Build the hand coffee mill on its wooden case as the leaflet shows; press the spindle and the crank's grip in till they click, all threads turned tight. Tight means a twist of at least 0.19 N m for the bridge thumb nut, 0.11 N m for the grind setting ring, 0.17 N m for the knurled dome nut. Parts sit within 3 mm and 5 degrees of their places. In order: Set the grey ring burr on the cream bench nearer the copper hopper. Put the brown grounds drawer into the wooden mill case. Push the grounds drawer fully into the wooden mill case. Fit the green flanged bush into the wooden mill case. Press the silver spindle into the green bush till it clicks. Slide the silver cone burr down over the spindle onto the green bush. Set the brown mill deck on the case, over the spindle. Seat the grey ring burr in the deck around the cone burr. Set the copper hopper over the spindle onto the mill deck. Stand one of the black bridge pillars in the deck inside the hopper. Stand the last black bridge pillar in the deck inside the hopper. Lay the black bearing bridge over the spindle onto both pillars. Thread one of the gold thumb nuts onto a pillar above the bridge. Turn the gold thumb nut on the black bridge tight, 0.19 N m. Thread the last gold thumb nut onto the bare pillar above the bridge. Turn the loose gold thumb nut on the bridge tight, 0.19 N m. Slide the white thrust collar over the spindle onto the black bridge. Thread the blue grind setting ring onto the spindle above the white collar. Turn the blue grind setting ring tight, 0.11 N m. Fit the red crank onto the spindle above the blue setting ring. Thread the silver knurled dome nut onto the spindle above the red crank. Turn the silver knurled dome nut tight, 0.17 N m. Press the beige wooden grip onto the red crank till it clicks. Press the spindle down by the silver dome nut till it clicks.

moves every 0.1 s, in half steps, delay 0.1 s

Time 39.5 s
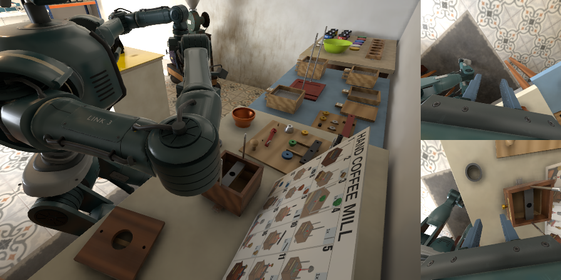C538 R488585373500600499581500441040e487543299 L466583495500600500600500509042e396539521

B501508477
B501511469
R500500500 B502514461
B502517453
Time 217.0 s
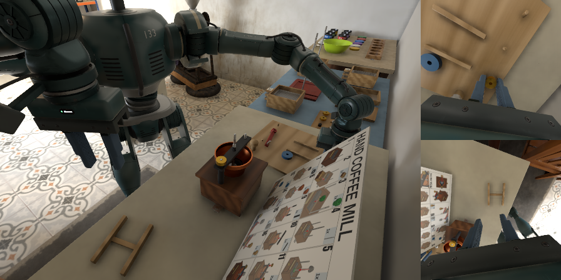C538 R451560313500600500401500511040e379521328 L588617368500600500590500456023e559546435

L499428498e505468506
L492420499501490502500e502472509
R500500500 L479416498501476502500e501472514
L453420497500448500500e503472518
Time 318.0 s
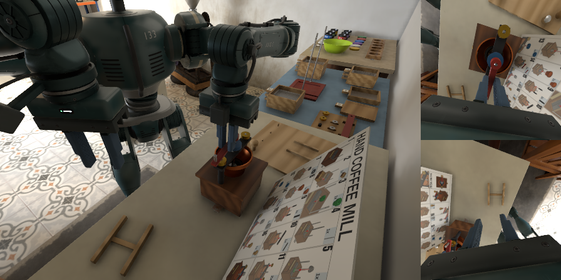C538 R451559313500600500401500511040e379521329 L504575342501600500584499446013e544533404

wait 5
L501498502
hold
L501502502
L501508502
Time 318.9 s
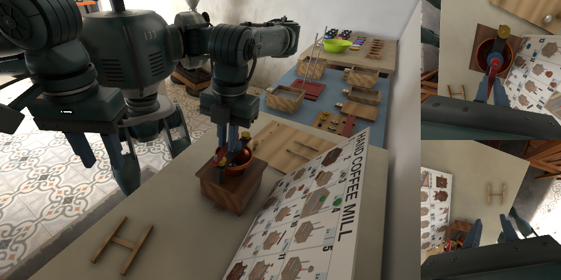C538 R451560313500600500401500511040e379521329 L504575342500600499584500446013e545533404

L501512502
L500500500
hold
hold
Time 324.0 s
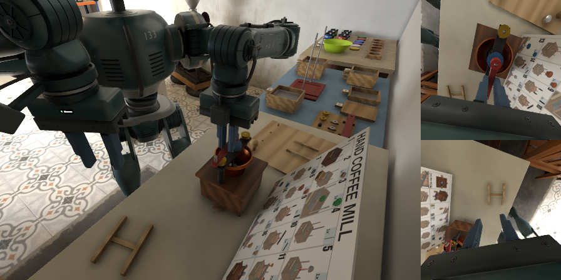C538 R451560313500600500401500511040e379521329 L504575342500600500584500446013e544534404

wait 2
L497500500
L498500501
L500498503
L500500503
L500504503
L500508503
L500500500
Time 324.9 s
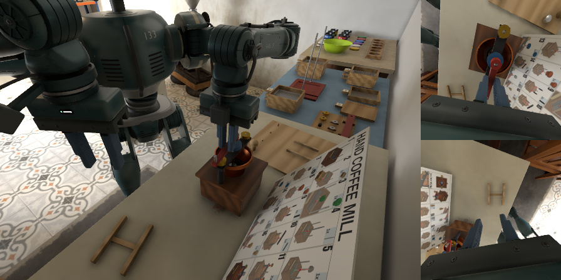C538 R451560313500600500401500511040e379521329 L504575342500600499584499446013e545534404

L501500502
hold
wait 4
L500498500
L499498498
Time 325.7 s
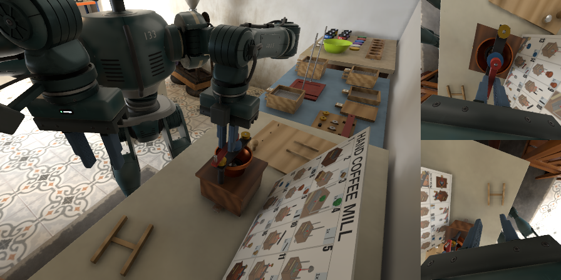C538 R451560313500600500401500511040e379521329 L504575342500600500584500446013e545534404

L499502498
L500506500
L500510500
L500500500
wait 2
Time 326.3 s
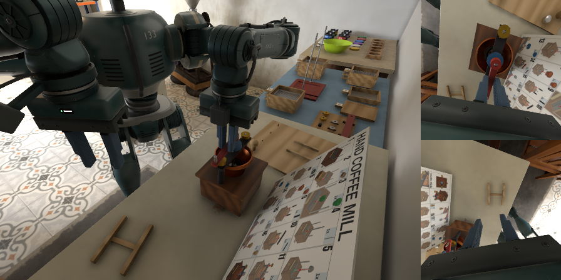C538 R451560313500600500401500511040e379521329 L504575342500600500584500446013e545534404

hold
hold
L499500498
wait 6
L499498498496500501500
L498496501491500502500
L498496501490500503500
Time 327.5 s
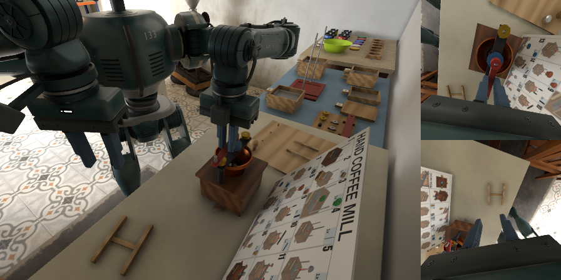C538 R451560313500600500401500511040e379521329 L504575342500600498584499446013e545534405

L498496501490502503500
L500496500491502502500
L500496500491500502500
L500496500491500502500
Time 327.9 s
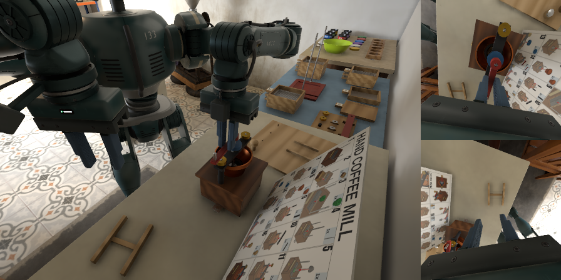C538 R451560313500600500401500511040e379521329 L504574342498599490584496446013e547535408

L500496500491500502500
L500498500494500502500
hold
L498504501
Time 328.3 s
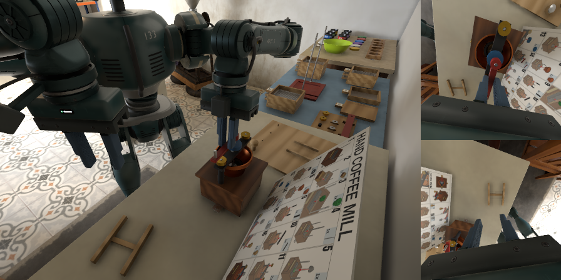C538 R451560313500600500401500511040e379521329 L504574342497599486584494446013e549535409

L498506501
L500508500
L500508500
L500508500
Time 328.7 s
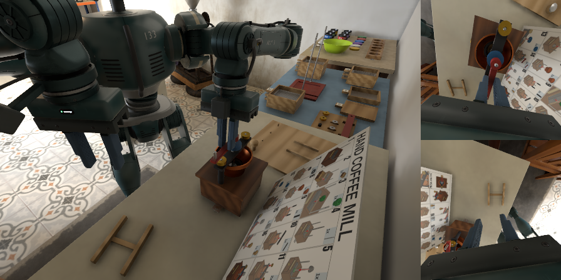C538 R451560313500600500401500511040e379521329 L504575342497599486584495446013e549536409

L500508500
L500510500
L498508501
L498508501
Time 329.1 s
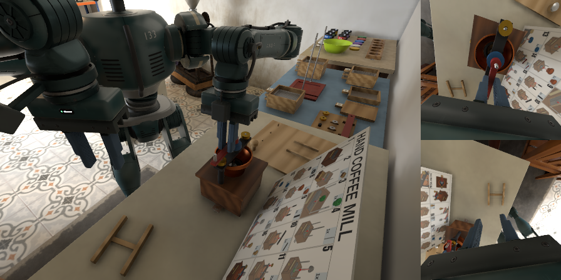C538 R451560313500600500401500511040e379521329 L504577342497599486584495446013e549537410

L498508501
L500498500
hold
hold
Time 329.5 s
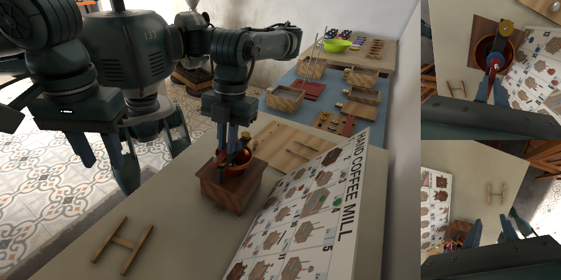C538 R451560313500600500401500511040e379521329 L504577342497599486584495446013e549537409

hold
hold
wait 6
L500500503500500500511
hold
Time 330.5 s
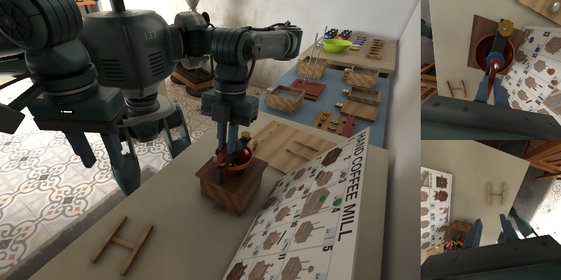C538 R451560313500600500401500511040e379521329 L504577342497599486584495446017e549537410

L500500500
hold
L500490500
L500468500
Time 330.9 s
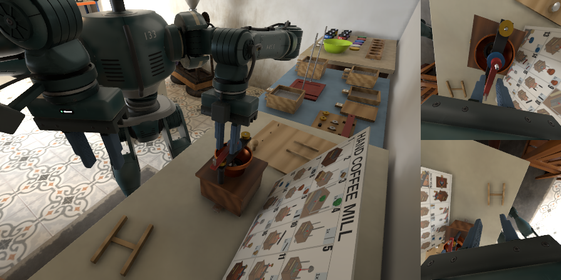C538 R451560313500600500401500511040e379521329 L504576342497599486584495446024e549536410

L501450502500500500518
L500446507
L509456523
L527472547502498499500
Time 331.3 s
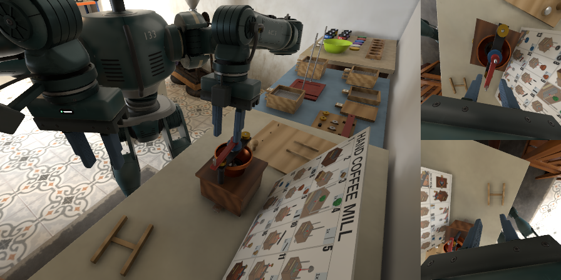C538 R451560313500600500401500511040e379521329 L505566344497599486584495446042e549532410

L550494565504498499500
L570516572504496499500
L583536566506496501500e538518589
L592546554507496500500
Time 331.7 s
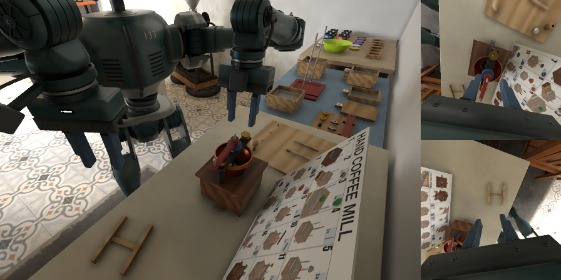C538 R451560313500600500401500510040e379521329 L518569358498599488585496448042e556535426

L594554543507494500500
L594560533506494498500
L592566524506494498500
L592568517509494498500
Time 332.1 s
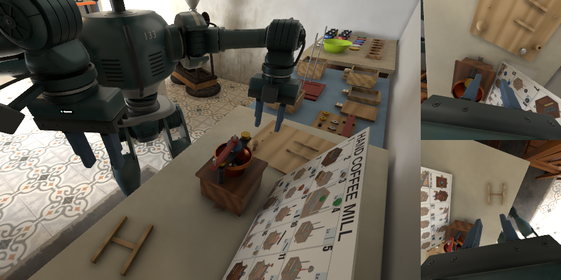C538 R451560313500600500401500511040e379521329 L537581365499600493587497451042e560540439

L590572508509494498500
L589576499506496498500
L582578494504496499500
L575576487503496498500
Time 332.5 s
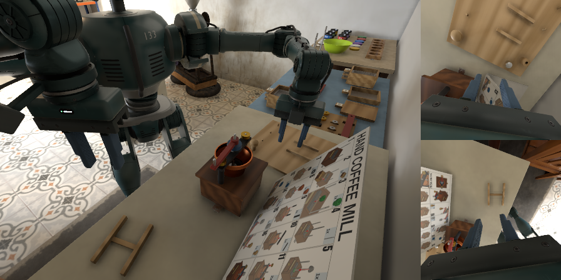C538 R451560313500600500401500511040e379521329 L556596365499600498589500454042e560546441

L564568483503496498500e496514478
L545552484
L528532487
L512516493
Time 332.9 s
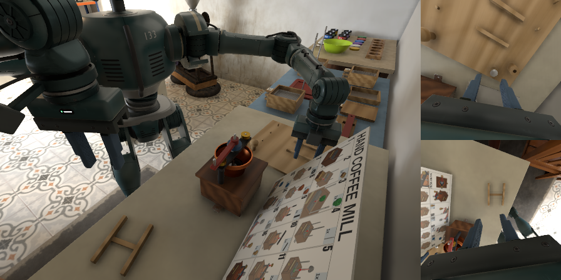C538 R451560313500600500401500511040e379521329 L566608362500600500590500455042e560548437

L505506496
hold
L500500500
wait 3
L500516500
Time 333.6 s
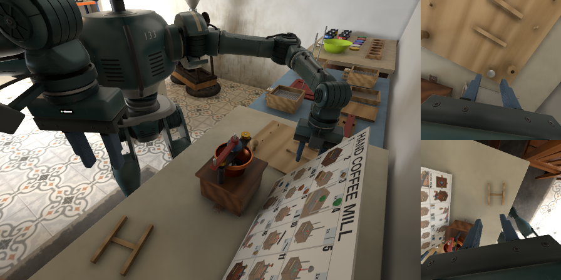C538 R451560313500600500401500511040e379521329 L567608362500600499590500455042e560549437

L500534500
L501544502
L500542500
L500540500
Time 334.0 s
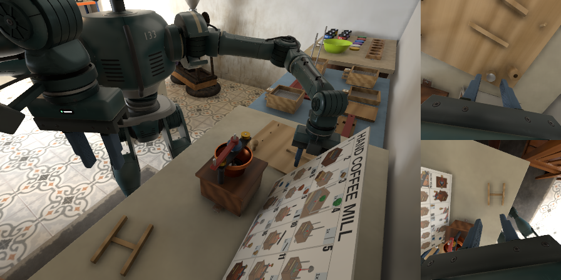C538 R451560313500600500401500510040e379521329 L567616362500600499590500455042e559551437

L500536500
L500522500
L500508500
hold
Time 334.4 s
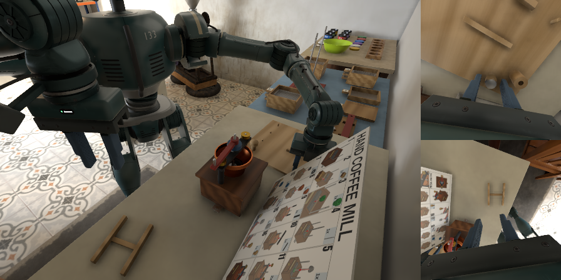C538 R451560313500600500401500510040e379521329 L567621362500600499590500455042e559553436

L500500500500500500460
L500500500500500500460
L500500500500500500461
hold
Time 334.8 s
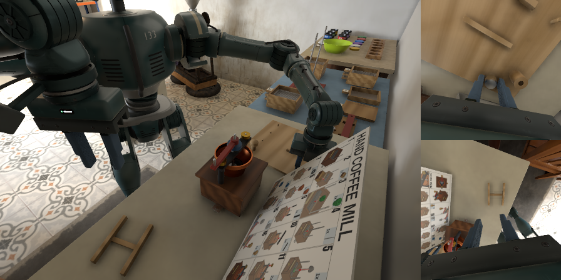C538 R451560313500600500401500511040e379521329 L567621362500600499590500455024e559553436

hold
hold
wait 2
L500480500500496500500
L496458501500488500500
